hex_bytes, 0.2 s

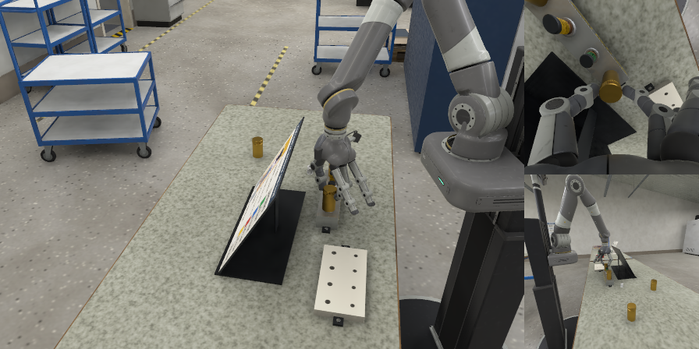R 183 735 1076, 0 100 0, 58 0 -81, 38, tips 0 -33 176, 30 124 157, 0 29 178, -30 123 159. Base. Camera 854, -1 54 84, 100 2 0

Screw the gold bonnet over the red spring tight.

800800800800800800CE580083D7F680080080080079B7E98007F380C800800800
